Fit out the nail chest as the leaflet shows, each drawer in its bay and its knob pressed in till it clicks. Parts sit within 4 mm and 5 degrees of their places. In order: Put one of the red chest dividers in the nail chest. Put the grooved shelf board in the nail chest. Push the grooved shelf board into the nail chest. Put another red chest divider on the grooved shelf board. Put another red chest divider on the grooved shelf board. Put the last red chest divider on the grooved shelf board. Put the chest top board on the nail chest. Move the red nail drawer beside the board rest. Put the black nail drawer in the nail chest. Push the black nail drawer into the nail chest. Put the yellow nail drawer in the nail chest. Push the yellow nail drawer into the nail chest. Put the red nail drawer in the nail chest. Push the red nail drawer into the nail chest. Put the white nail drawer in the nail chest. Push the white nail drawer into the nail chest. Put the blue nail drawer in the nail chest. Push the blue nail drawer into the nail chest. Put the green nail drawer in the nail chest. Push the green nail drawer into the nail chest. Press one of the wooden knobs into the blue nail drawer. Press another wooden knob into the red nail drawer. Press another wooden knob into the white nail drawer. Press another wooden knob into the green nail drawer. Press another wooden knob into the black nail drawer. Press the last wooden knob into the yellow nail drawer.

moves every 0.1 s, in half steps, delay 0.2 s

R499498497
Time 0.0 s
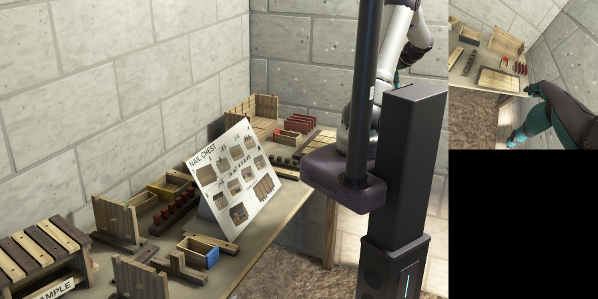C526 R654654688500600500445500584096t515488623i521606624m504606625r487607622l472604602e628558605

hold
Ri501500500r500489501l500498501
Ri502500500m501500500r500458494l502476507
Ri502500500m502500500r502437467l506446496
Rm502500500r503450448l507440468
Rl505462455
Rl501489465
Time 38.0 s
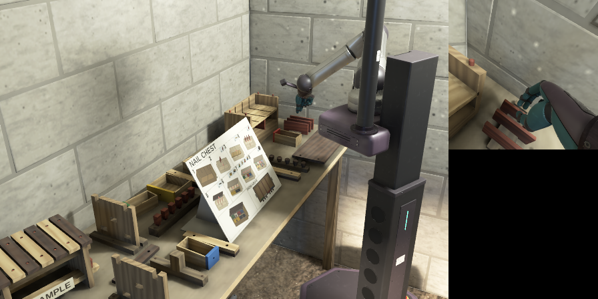C526 R587710790486597520539487591010t516535623i523561625m506562624r490540566l479539559e651610731

R510502502497508501500
hold
hold
hold
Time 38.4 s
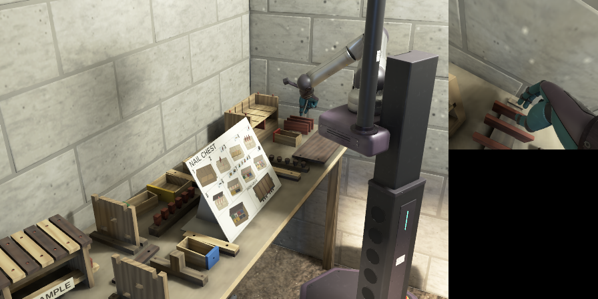C526 R591713792486597517552493585018t515530625i524564625m506564625r490540566l479539559e652612731

R497516503
R495534507500502500500
R495546507
R497546503
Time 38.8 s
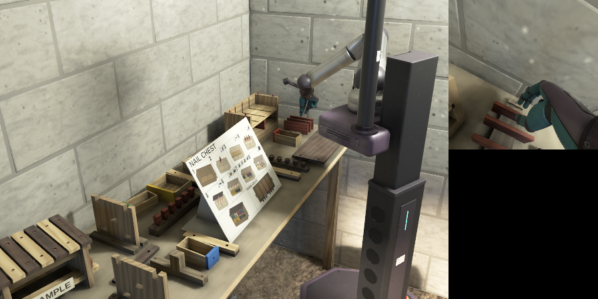C526 R591714793486598517552493585018t515530625i524564625m506564625r490540566l479539559e652612731

R500532500
hold
hold
Rt500506500i500495500m500495500
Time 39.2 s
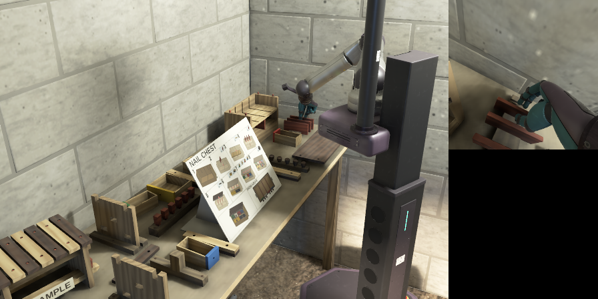C526 R591720794486598517553493585018t515530625i524564625m506564625r490540566l479539559e649617733

hold
Rt500506500i500494500m500495500
Rt500506500i500494500m500495500
Rt500505500i500494500m500495500
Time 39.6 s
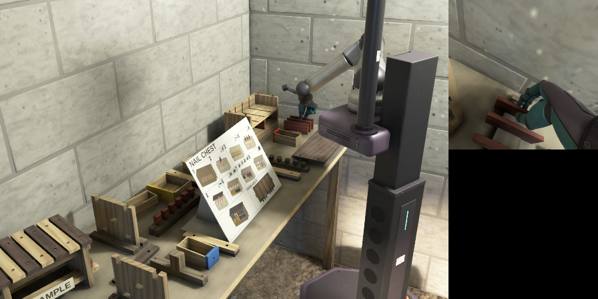C526 R591721794486598517553493585009t515535625i524560626m506560625r490540566l479539559e649617733

Rt500501500i500499500m500495500
Rt501506498i499497499m500499499r500500499
Rt501511496i499496498m500498498r500500497l500500498
Rt501512496i499495498
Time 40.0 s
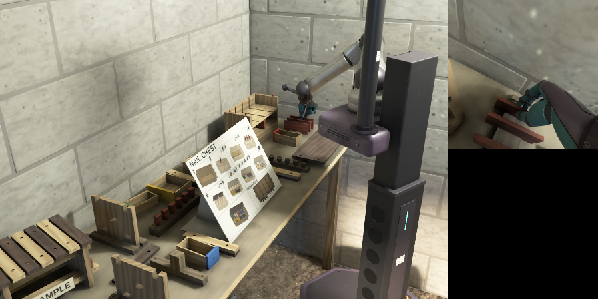C526 R591721794486598517553493585005t515536626i524556626m506556626r490540566l479539559e649617733

Rt501512496i499494498m500495498r500500497l501500497
Rt501511497r500500497
Rr500500497l501500498
Rr500500497l500500498
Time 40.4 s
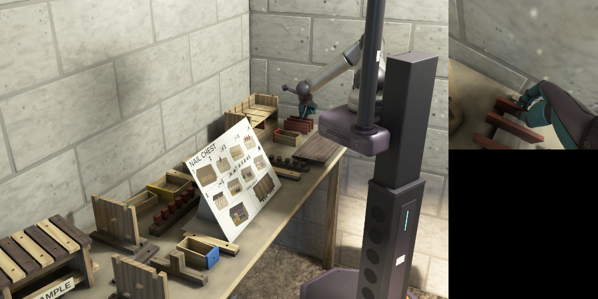C526 R591721794486598517553493585003t515538625i524557626m506557626r490540563l479539557e649617733

hold
Rr500501497l500500498
R501486498t502515495i498491497m499493497l500501498e503496499
R501462498t502519493i498490496m499491496e511480494
R499428497r500501498l500501499e513456488
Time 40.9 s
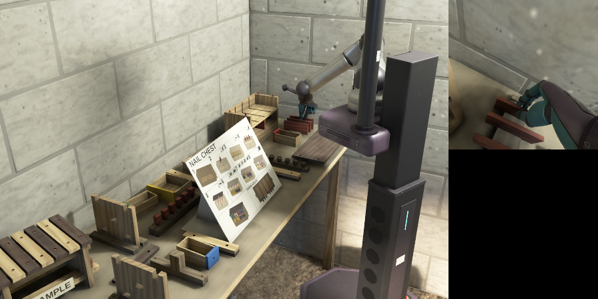C526 R591721794486598517553493585003t515538625i524556626m506557626r490540559l479540554e649617733

R497396497t502520492l500501499e516434481
R485386477r499501499l500501499
R461394446
R436418411
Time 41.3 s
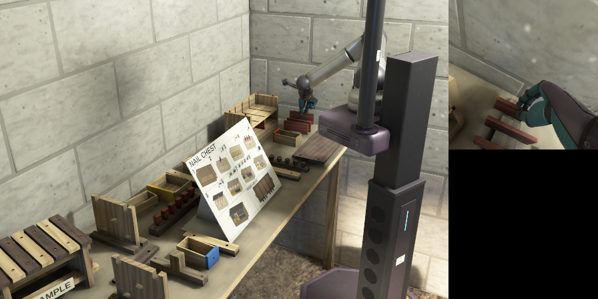C526 R591712794486598517553493585002t515538625i525556626m506556625r490541557l478541552e651612732

R419446387t502519493r500502499e456460498
R409466375e444478506
R407476370e434490511
R408480368e422494513
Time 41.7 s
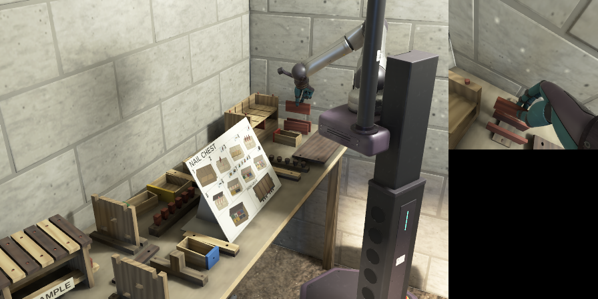C526 R582697783486597517553493585002t515538625i525556626m506557626r490542556l478542551e648601729

R408480368e411500513
R412482374
R417482382
R429486400
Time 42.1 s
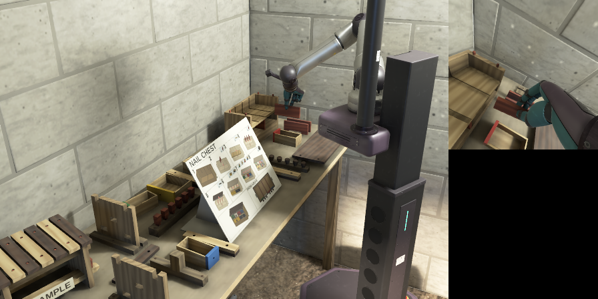C526 R567694762486597517553493585002t515538625i525556626m506557626r490543556l478542551e637599731

R444488418
R462490442
Re476508501
hold
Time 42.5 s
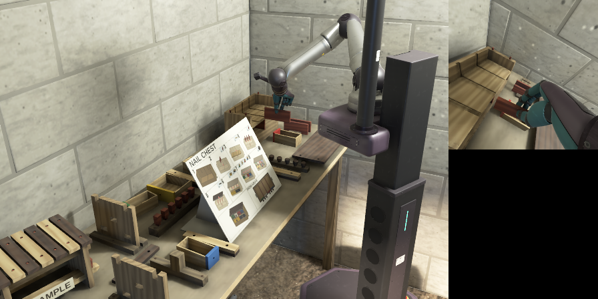C526 R554691745486598517553493585002t515538625i525556626m506557626r490543556l478542551e623599732

R500498496
hold
hold
R480500512495500502500
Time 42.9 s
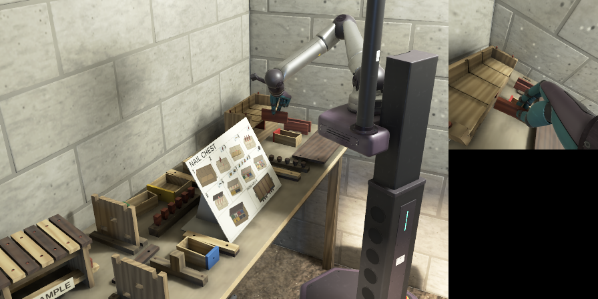C526 R552691741486598517553493585002t515538625i525556626m506557626r490543556l478542551e619600732

R459502529489500506500
R430502548481502510500
R414504561478502513500
R406502565475504514500e470544510
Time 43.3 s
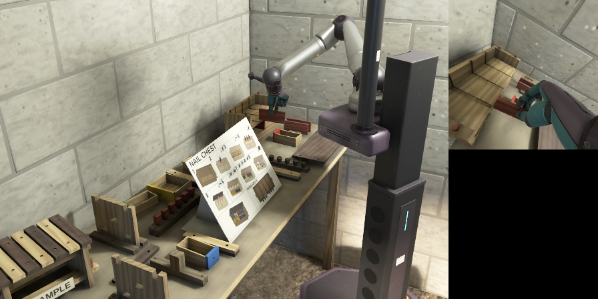C526 R548691744484598514553497585002t515538625i525556626m506557626r490543556l478542551e619601732

R407504563477502515500e466550510
R421506555480502512500
R438508544486502509500
R457512533
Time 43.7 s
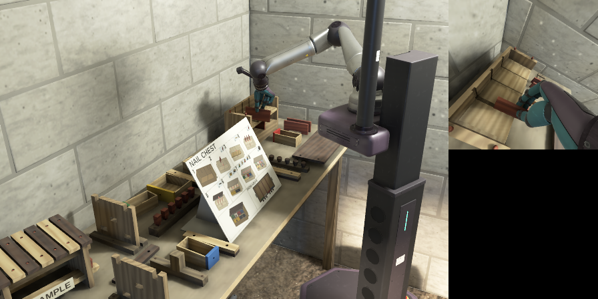C526 R534692752478598502554510583002t515538625i525556626m506557626r490543556l478542551e615607734

R474514524
R486514518
R496510516502500501500
R494504504510500495500
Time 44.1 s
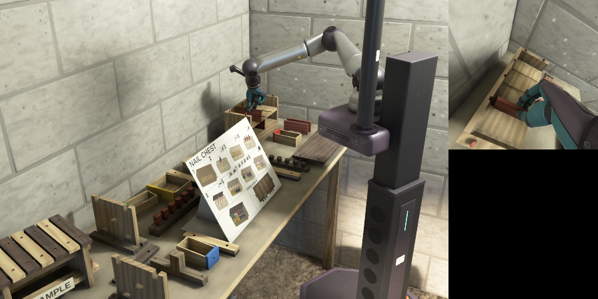C526 R525694759475597496554518582002t515538625i525556626m506557626r490543556l478542551e610612734

R488502493520500488500t503519492i497490496m500491495
R484500487525500486500
R485500488522500487500
R488500491519500490500
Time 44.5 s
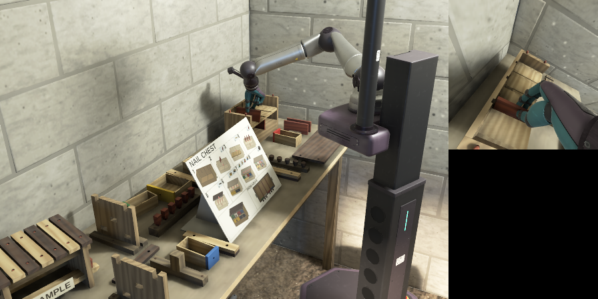C526 R524695760478598502555511583002t515538625i524556626m507556625r490543556l478542551e607613734

R492500493516500491500
R493500491516500491500
R491502490516498491500
R491502490516498491500
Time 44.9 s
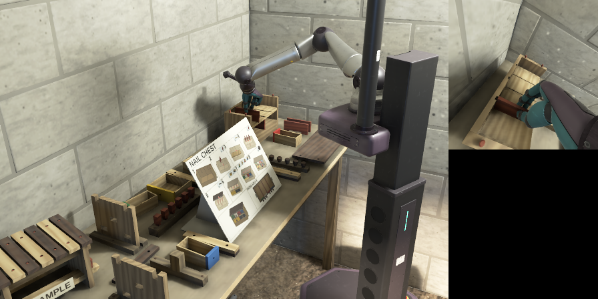C526 R522695759484598512555499583002t514538624i524556625m507556625r490543556l478542551e600612732

R491502490516498493500
R493502491514500492500t504519494
R495502492511500494500
R497502497500500500500
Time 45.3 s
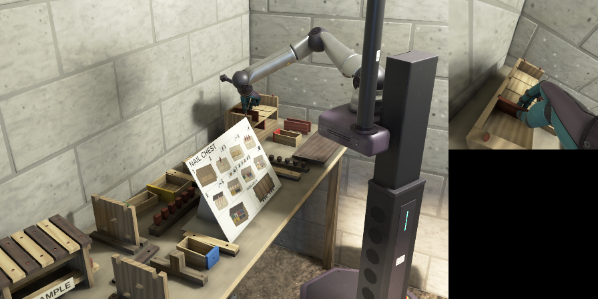C526 R521695758489597521554489583002t515539624i524556626m507557625r490543556l478542551e594611730

R500500504488500508500
R502500511478500513500t504516494i498487496m498489495
R502500516475500514500
R499500513486500509500
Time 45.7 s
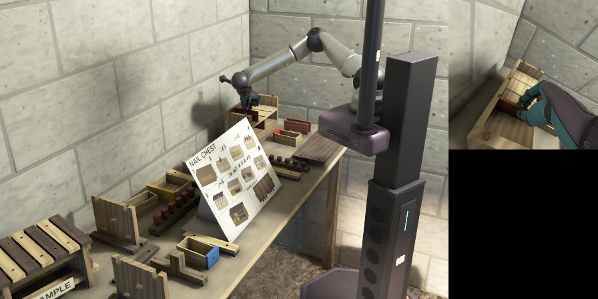C526 R521695758489597520555489583002t515540625i524557626m507558625r490543556l478542551e593611729

R495502507497500503500t504514495i498492497m500493497
R492502503t502506498i499499499m501498499
Rt501500500i500503500m501502500
Rt501498500i500505500m500504500
